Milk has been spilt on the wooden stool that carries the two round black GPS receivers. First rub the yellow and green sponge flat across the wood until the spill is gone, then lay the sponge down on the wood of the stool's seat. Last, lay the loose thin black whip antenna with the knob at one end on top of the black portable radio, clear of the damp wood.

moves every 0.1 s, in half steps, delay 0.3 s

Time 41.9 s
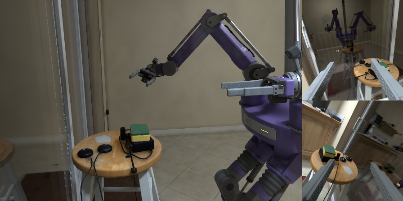C514 R486544513470511405411461524080e578474546 L548529389402510515516501599080e632452439

hold
R501502492503500499500
R501506481506498496500
R502514458512496492500
R503524432520494488500
R505530412525492486500
R504534403530490484500
R505534399533490483500
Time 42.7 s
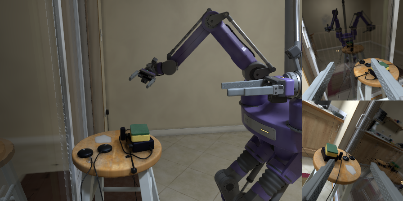C514 R486546506472519406409463519080e578473544 L548529389402510515516501599080e632452439

R505534399531490480500
R507534400531490480500
R507534400531490482500
R506534402533490483500
R506534402533490483500
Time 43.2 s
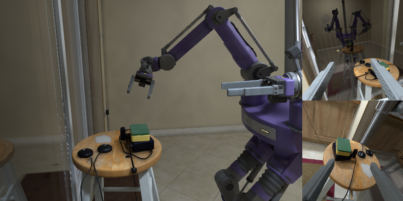C514 R487555480486547413403476502080e581470534 L548529389402510515515501599080e632452439

R505532405531492482500
R505528412527492485500
R505522431520494488500
R505514455514496492500
R502506477509498495500
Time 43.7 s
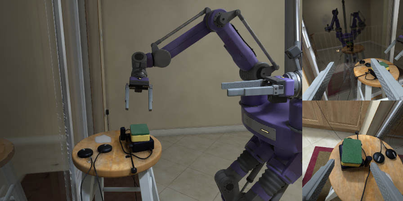C514 R489564454504571430401494488080e577474522 L548529389402510515515501599080e632452439

R499502491
hold
hold
R500502500
R501508496
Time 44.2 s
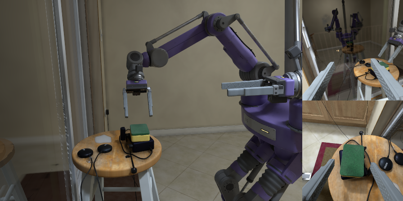C514 R490567445510577437401500485080e574479515 L548529389402510515516501599080e632452439

R502518490
R500530483
R499540476
R499542474
R502540477
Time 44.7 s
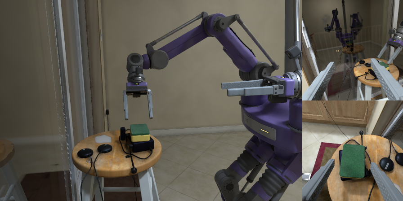C514 R490569444510577437401500485080e573480515 L548529389402510515516501599080e632452439

R503530482
R503520488
R500510494
hold
hold
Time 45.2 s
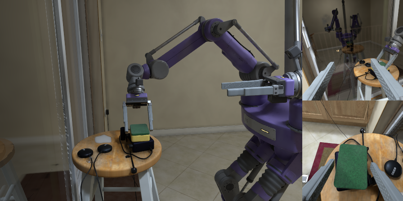C514 R490579438510577437401500485080e570485511 L548529389402510515516501599080e632452439

R500500500500500500465
hold
hold
hold
hold
